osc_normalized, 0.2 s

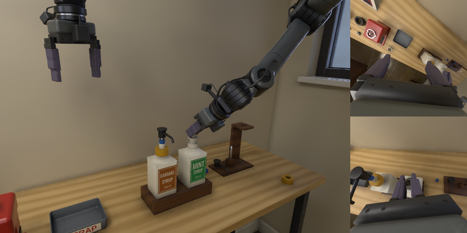R 390 32 229, 60 39 -70, 54 -84 0, 16. L 326 369 429, 3 0 -100, 59 -81 2, 94. Base. Camera -289 283 485, 93 -26 -27, -26 -97 2

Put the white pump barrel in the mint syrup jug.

[0.000, 0.004, -0.077, 0.000, 0.000, 0.000, 0.99, 0.000, 0.000, 0.000, 0.000, 0.000, 0.000, -1.00, 0.000, 0.000, 0.000]
